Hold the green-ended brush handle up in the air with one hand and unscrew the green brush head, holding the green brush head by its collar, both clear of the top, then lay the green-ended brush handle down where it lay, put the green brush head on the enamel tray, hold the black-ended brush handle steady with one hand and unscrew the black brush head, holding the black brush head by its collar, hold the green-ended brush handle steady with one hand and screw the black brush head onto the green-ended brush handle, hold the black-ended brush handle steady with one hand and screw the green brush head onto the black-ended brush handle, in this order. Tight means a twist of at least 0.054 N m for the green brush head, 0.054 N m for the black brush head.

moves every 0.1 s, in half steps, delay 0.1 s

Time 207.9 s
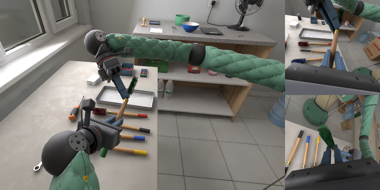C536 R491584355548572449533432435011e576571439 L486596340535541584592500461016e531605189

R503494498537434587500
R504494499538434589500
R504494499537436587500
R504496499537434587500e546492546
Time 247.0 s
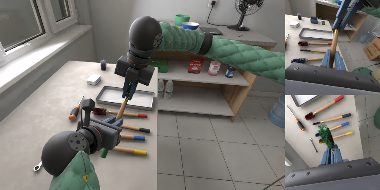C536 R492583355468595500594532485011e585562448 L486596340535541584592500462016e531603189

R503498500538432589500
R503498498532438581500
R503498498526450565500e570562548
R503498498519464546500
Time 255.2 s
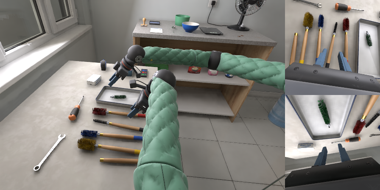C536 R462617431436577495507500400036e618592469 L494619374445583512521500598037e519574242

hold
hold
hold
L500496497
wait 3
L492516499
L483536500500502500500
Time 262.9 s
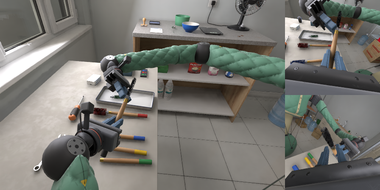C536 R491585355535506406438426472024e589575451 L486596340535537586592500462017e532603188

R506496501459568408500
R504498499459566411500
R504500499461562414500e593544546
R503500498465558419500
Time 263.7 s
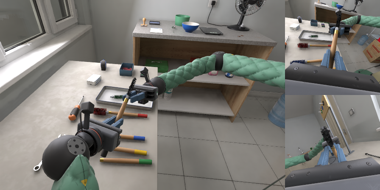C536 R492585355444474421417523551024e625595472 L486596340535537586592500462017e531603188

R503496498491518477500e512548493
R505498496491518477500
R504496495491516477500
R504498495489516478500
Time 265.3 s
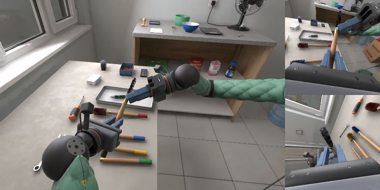C536 R493585355409536480522583551024e612631449 L486596340536537586592500462017e531604188

R503498498
L503496500
hold
hold
R500496500
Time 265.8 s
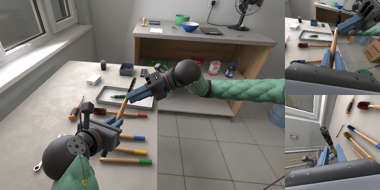C536 R493585354411542484530583547024e606630446 L486596340535537586592500462017e531603188

R498496501500500500476 L502496499
hold
hold
hold
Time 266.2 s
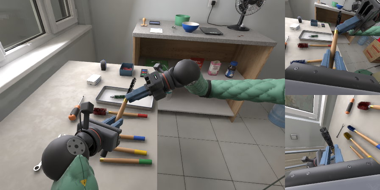C536 R492584355411542484530583547012e606630446 L486596340535537586592500462017e531603188

hold
hold
R502498499505492514500
R502498499511484524500
R504498502513478530500
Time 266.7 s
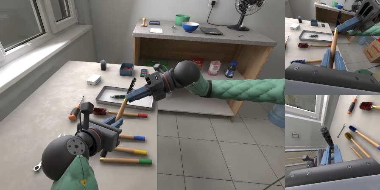C536 R492585354409537482524583550011e607630447 L485596340535537586592500462017e531603188

R504496502513478530500 L504496499
R501498502513478530500
R500498500514478532500e545500527
R503498500514478532500
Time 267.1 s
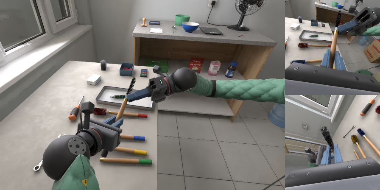C536 R492585355407520469498581559011e617633452 L486596340535537586593500462017e531603188

R503496500514478532500
R502496499516474535500 L500496497
R500498500518470541500
R500498500519468543500
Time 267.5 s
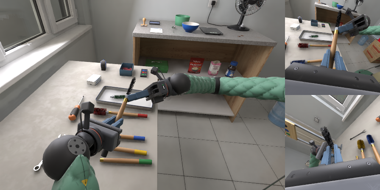C536 R492584355411502454469570564011e626631458 L486596340535537586593500462017e531604188

R500498500519468546500
R502498499519468546500
R502498499520466547500
R500496500522462553500e467394527
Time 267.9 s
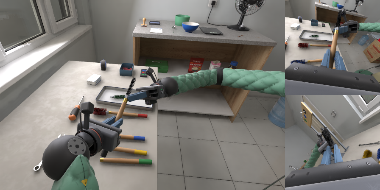C536 R492585355427482434435546560011e631618466 L485596340535537586593500462016e531603188

R500496500528456561500
R500498500530454565500
R499496498532448571500
R500498497534444577500
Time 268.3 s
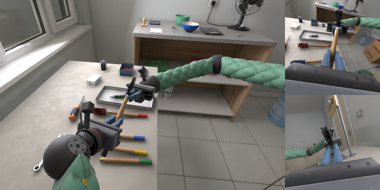C536 R492585356463471412408500539011e623600470 L486596341535537586593500463016e531603188

R499496496536442583500
R498494494537440584500
R498492494537440584500
R501492494540438588500
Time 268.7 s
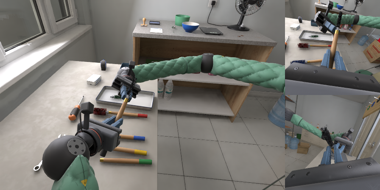C536 R491585356516489402418442493011e603593460 L485596340535536586593500462016e531604188

R501492494540438588500
R501492494540436588500e402426421
R502492493539438586500e420422432
R502492493539438586500e442426446
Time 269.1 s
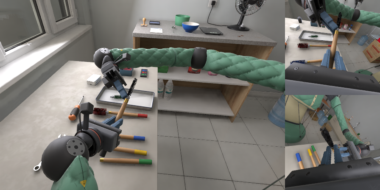C536 R491585356550536421479417449011e583580446 L485596340536536586592500462016e532604188

R502492493539438586500e459430461
R501492494537438587500e477436475 L503496500
R504494495537436587500e493442490
R502492496537436587500
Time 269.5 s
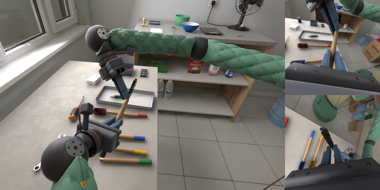C536 R491584355540581458551442437011e577565440 L486596340536536586592500461016e532604188

R504492495537438587500
R504494495537438587500
R505496496536438585500
R505498496537436587500e546514546
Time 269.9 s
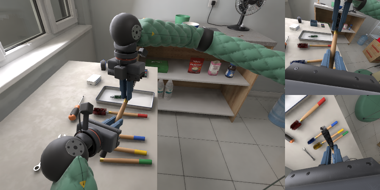C536 R492584355493599492593503463011e582556445 L486595340536536586592500461016e531604188

R503498498536436585500
R503498498536438585500
R503500498535438584500
R506500498532442581500
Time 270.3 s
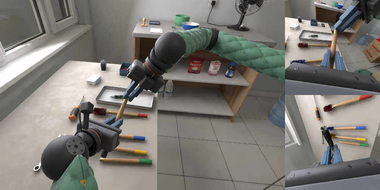C536 R492584355437578500577563513011e594558456 L486596340536537586592500462016e531603188

R506500498525454564500
R503500498518466544500
R502498496
R501498494502494506500
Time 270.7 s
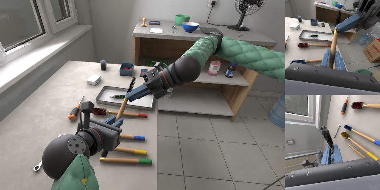C536 R493584355413547487538582543011e608567466 L486596340535537586592500462016e531603188

R501498494
hold
R502498499499500498513
hold
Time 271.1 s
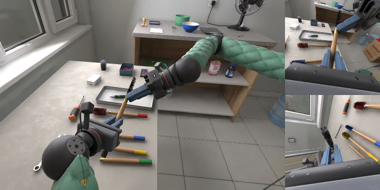C536 R493584355413547487537582544011e609568467 L486596340536537586592500462016e531603188

hold
hold
hold
hold
R500496497498506494500
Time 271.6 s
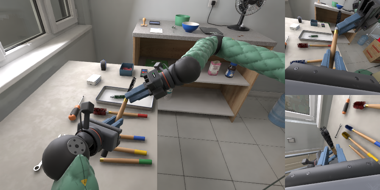C536 R492584355413547487538582543024e609568467 L486596340536537586592500462016e531604188

R500496497491518477500
R499496496481532457500e447468465 Le498506511
R499494496471548434500
R500494497465558419500
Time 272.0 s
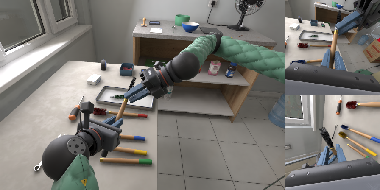C536 R492584355420560493555577532024e604564463 L486596340535537586592500462016e531604188

R502494496463562413500
R500494497462564409500e419480431
R500494497462564409500
R500494500462564409500
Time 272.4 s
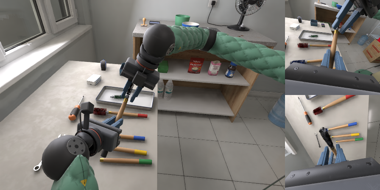C536 R492584355467594498593533484024e589557451 L486596340536537586592500462016e531604188

R500496500462564411500
R498500501463564413500
R501500502462564411500
R501500502462564411500
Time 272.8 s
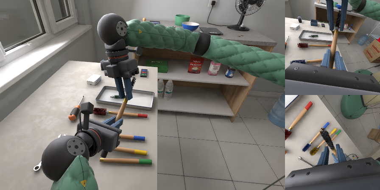C536 R491584355524593474574465443024e578561441 L486596340535537586592500462016e531604188

R502500503463562413500e492568489
R502500503462564411500
R504500502460564412500
R504502502461564414500
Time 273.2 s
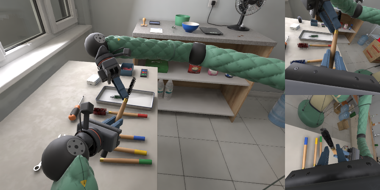C536 R491584355552554434506421439024e578574441 L486596340535537586592500462016e531603188

R504502502460564412500e562586546
R504500502459564411500
R504500499462566411500
R506500498462566411500
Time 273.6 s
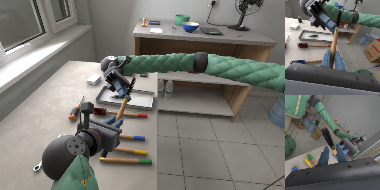C536 R491585356533503406435428475024e592590452 L486596340535537586592500462016e531603188

R506498498463564416500
R506502498464562417500e601538550
R506498495467558422500 L500498497
R506500495469556424500
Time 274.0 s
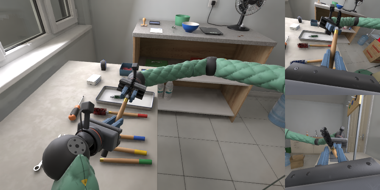C536 R491585356480473406405481525024e615600465 L486596340535537586592500462016e531604188

R506498495471554430500
R506500495472548436500
R507500492475544439500
R507500492476544438500e503600460
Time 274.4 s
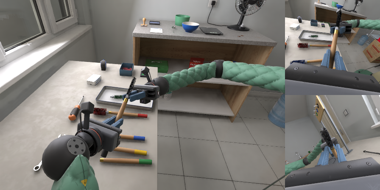C536 R492585356435477427425536556024e629609469 L486596340535537586592500462016e531604188

R508496494478546439500e483568463
R506494495476546441500e459508478
R504490495474548437500e434472481
R502490496472550436500e414470471
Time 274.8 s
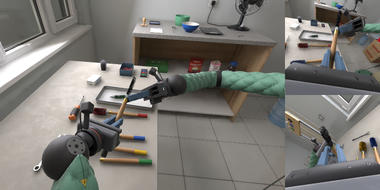C536 R492585355411502454469571563024e627621464 L486596340536537586592500462016e531604188

R504492495472552431500e397476454
R504494495472552429500e386474443
R504490495472552429500
R504490495476544438500
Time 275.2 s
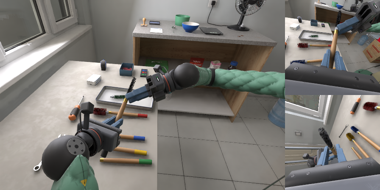C536 R492585355410540483528584547024e609615456 L486596340536537586592500462016e531604188

R505492496482534451500
R503494498490520470500
L503496500
hold
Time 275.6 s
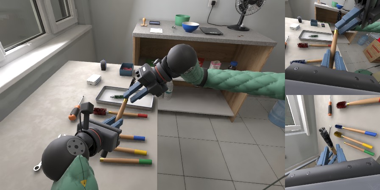C536 R492584354427568496566571524024e593610446 L486596340536537586592500462016e531604188

hold
R500494500503500500500
R498494501504500499476 L502496499
R500496500504500499500e494492499
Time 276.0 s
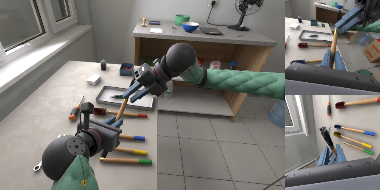C536 R492584354428569496566571524024e592609445 L486596340535537586592500462016e531604188

hold
R502496499
hold
hold
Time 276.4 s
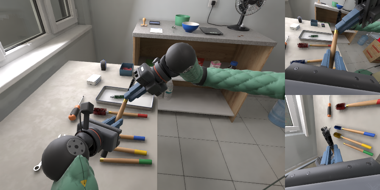C536 R492584354428569498567570526011e591608446 L486596340535537586592500462016e531604188

R502498499501496502500
R502498499507486517500
R503498500515472537500
R504500502522460553500
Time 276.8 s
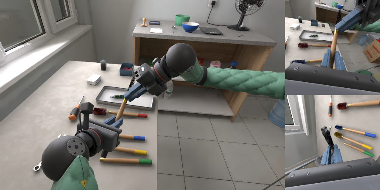C536 R492584354425566496562572530011e593609447 L485596340535537586593500462016e531604188

R502500503526450565500e607542558
R501500502529446573500 L503496500
R503500500528448571500e607528550
R504502499528450569500e589532533
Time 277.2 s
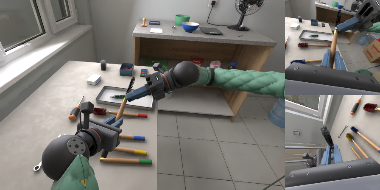C536 R492584355408531476513582556011e613616459 L485596340535537586593500463016e531603188

R502502499529450566500e570536518 L503496498
R502502499528452564500
R500500497526452565500
R502498499525454564500
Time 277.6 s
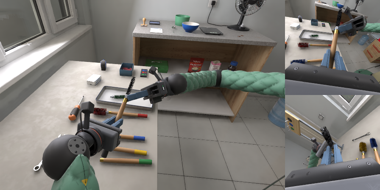C536 R492584355416495447456563564011e629620465 L485596340535537586593500463016e531603188

R500500500525456561500
R500500500526456563500
R500498500528452569500
R499498498531448572500
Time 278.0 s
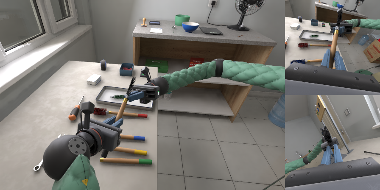C536 R492585355445474421417522550011e626604470 L486596340535537586593500463016e531603188

R500498497534446577500
R499498496537442584500
R499496496540438588500
R499494496539438586500
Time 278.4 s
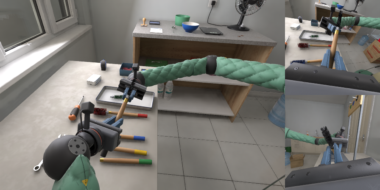C536 R492585356496477403408464513011e609597463 L486596340535537586593500463016e532604188

R501492494540436588500e377440417
R501494494538438589500e392432421
R501492494541434592500
R501494494541436589500 L503498500
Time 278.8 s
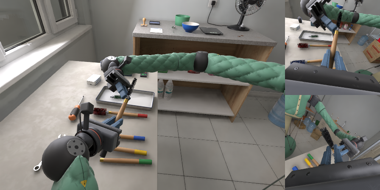C536 R491585356542516411452420463011e587585449 L486596340535536586592500462016e532604188

R504492495541436589500 L503496500
R504492495538436589500e463426463 Le497502512
R504492495539434590500
R502494496538436589500
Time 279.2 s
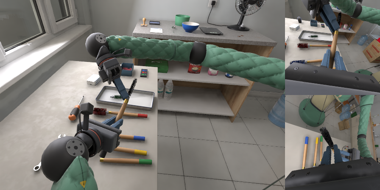C536 R491584355548568445528428436011e577569440 L486596340536536586592500461016e532604188

R503494498538436589500
R503494498538436589500
R503496498538436589500e534472532
R503496498538434589500e545496544
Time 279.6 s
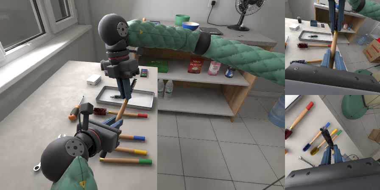C536 R492584355510598483586483451011e580559443 L486596340536536586592500461016e532604188

R504496499538434589500
R504496499537436587500
R504498499537436587500
R504500499536438585500
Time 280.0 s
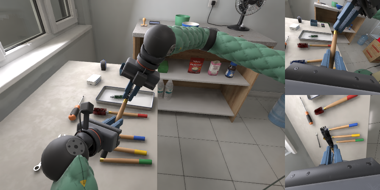C536 R492584355451587500587549499011e592558455 L486596340536537586592500462016e531603188

R504500499531446576500
R504498499524458557500
R502498496514476532500
hold
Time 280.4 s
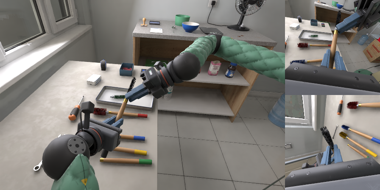C536 R492584355415551489544581540011e607567466 L486596340535537586592500462016e531603188

R501498494501498502500
R500498497 L500496497
hold
R502498499499500498513
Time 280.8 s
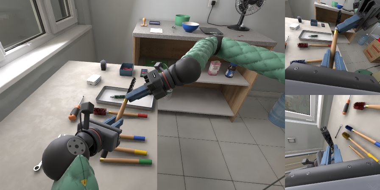C536 R492584355413547487537582544011e609569467 L486596340536537586592500462016e531603188

hold
hold
hold
R502496499
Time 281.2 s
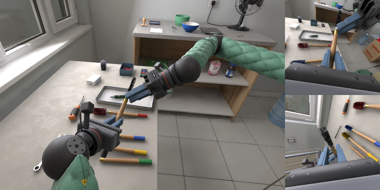C536 R492584355413547487538582543024e609569467 L486596340536537586592500462016e531603188

R500494497495510486500
R499494496491522467500
R496494495480540443500
R499492496471556424500e409454433
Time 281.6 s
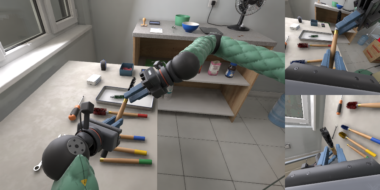C536 R492584355420560493555576535024e605566464 L486596340535537586592500462016e531603188

R501494494467564415500e409458428
R502492496463566410500
R502496499465566412500
R500490500465568412500
